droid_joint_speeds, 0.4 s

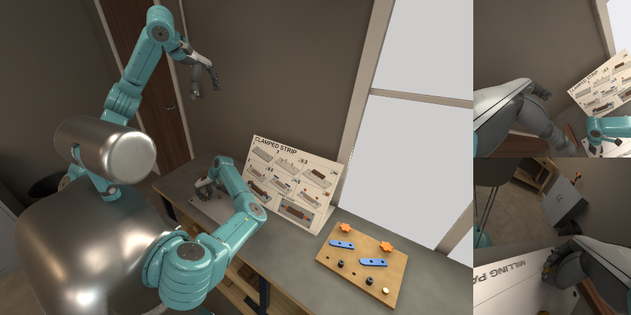R joints 71 -2 -65 68 83 -78 -54, 452 113 43, -1 0 -100, -41 91 0, 7, tips 15 35 124, 24 56 125, 6 58 125. L joints 140 3 -62 57 77 -115 52, 480 31 550, 0 0 -100, -100 0 0, 96, tips 15 12 123, 21 -106 124, 4 -106 125. Torso joints 257. Base. Camera -19 -474 760, 64 52 -56, 58 -81 -7

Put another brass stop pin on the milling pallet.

[0.01, 0.01, -0.03, 0.00, 0.01, 0.03, -0.01, 1.00, 0.000, 0.000, 0.000, 0.000, 0.000, 0.000, 0.000, 0.000, 0.000, 0.00, 0.00, 0.00, 0.00, 0.00, 0.00, 0.00, 0.00, 0.000, 0.000, 0.000, 0.000, 0.000, 0.000, 0.000, 0.000, 0.000, 0.000, 0.000, 0.000, 0.000]
